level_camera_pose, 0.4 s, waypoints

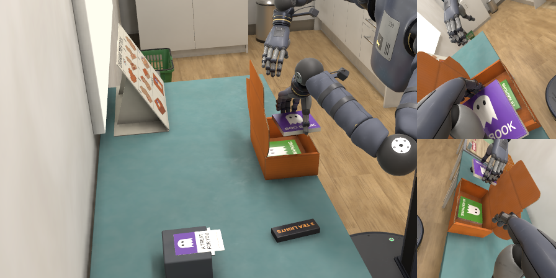R 215 749 1766, 0 100 0, -31 0 -95, 96, tips 15 -33 110, 21 125 111, 4 126 112, -12 126 108, -29 121 88. L 227 772 1430, 1 100 0, 20 -1 -98, 96, tips 15 13 123, 21 -109 122, 4 -108 123, -12 -108 121, -28 -103 103. Base. Camera 952, -2 50 87, 100 4 0
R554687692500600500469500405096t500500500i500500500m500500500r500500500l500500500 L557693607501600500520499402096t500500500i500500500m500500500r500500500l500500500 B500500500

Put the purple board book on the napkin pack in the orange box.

R554687691500600500469500405096i500501499 L551705627501600500514499401091t498483503i500514504m501507502r501504501
